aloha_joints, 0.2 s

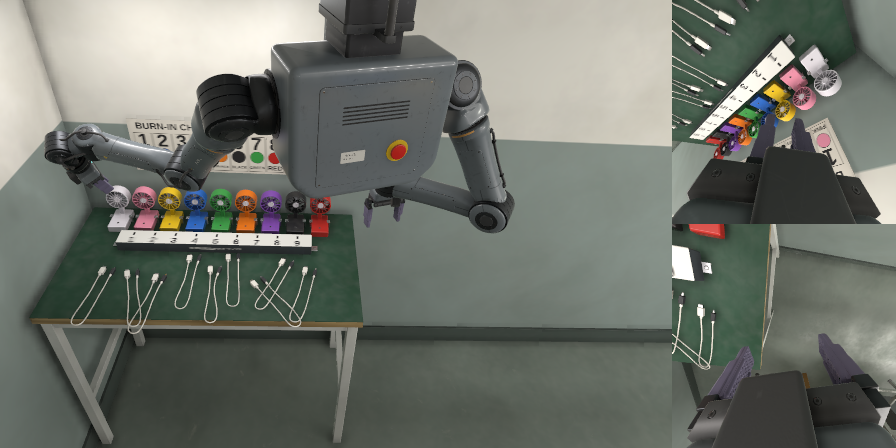R joints -25 25 -32 127 70 -96 -30, 219 -234 212, 0 0 -100, 0 -100 0, 94. L joints 37 9 54 68 32 -99 25, 521 555 289, 38 -32 -87, 90 34 26, 26. Torso joints 685. Base. Camera -795 378 1133, 71 -32 -63, -36 -93 7
[0.647, 0.154, 0.947, 1.181, 0.558, -1.732, 0.441, 0.28, -0.433, 0.444, -0.566, 2.212, 1.225, -1.681, -0.525, 1.00, 0.685, 0.000, 0.000, 0.000]

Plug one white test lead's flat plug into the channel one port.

[0.670, 0.174, 1.063, 1.147, 0.576, -1.709, 0.442, 0.28, -0.433, 0.444, -0.566, 2.212, 1.225, -1.681, -0.525, 1.00, 0.685, 0.000, 0.000, 0.000]
